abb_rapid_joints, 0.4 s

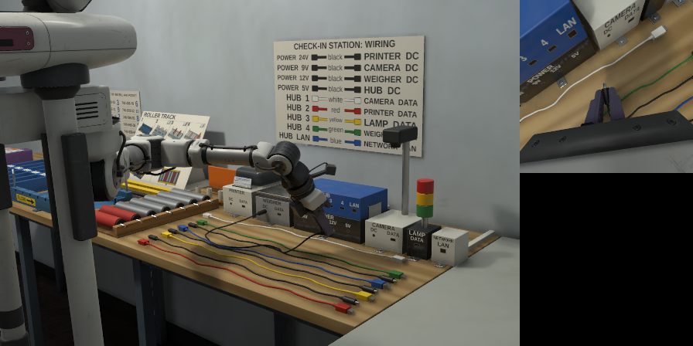R joints -41 86 92 112 -62 -70 -53, 788 -159 65, 47 -19 -86, -38 -93 0, 11. Torso joints 606. Base. Camera -360 -1030 523, 71 67 -21, 68 -73 -4
MoveAbsJ [-41.5,86.4,91.9,112.3,-62.0,-70.3,-52.9], vmax, fine, tool0;
g_MoveTo 11.3;
Set_torso [606.4];
Set_base [0.0,0.0,0.0];

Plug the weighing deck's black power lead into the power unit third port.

MoveAbsJ [-42.4,85.3,93.2,109.5,-56.8,-75.4,-66.0], vmax, fine, tool0;
g_MoveTo 0.0;
Set_base [0.2,0.0,0.0];
